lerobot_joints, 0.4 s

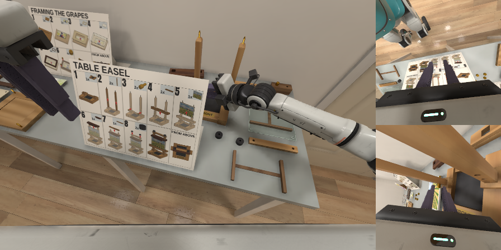R joints 53 39 -69 93 -129 25 -92, 629 -51 93, 64 62 -46, -15 -49 -86, 24. L joints 124 58 -94 120 -61 102 -133, 339 239 298, 0 0 -100, 30 95 0, 34. Torso joints 337. Base. Head 0 54. Camera 143 -1 516, 59 0 -81, 0 -100 0
{"right_j1.pos": 52.9, "right_j2.pos": 39.5, "right_j3.pos": -69.0, "right_j4.pos": 93.2, "right_j5.pos": -129.2, "right_j6.pos": 25.1, "right_j7.pos": -91.8, "right_grip.pos": 18, "left_j1.pos": 124.3, "left_j2.pos": 58.4, "left_j3.pos": -93.6, "left_j4.pos": 120.3, "left_j5.pos": -61.1, "left_j6.pos": 102.5, "left_j7.pos": -132.7, "left_grip.pos": 27, "t1.pos": 336.7, "forward.pos": 0.0, "left.pos": 0.0, "turn_left.pos": 0.0, "pan.pos": -0.3, "tilt.pos": 53.9}

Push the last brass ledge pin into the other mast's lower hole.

{"right_j1.pos": 52.4, "right_j2.pos": 41.7, "right_j3.pos": -68.4, "right_j4.pos": 96.1, "right_j5.pos": -129.2, "right_j6.pos": 25.6, "right_j7.pos": -91.1, "right_grip.pos": 18, "left_j1.pos": 124.3, "left_j2.pos": 58.4, "left_j3.pos": -93.6, "left_j4.pos": 120.3, "left_j5.pos": -61.1, "left_j6.pos": 102.5, "left_j7.pos": -132.7, "left_grip.pos": 27, "t1.pos": 336.7, "forward.pos": -0.1, "left.pos": 0.0, "turn_left.pos": 0.0, "pan.pos": -0.3, "tilt.pos": 53.9}
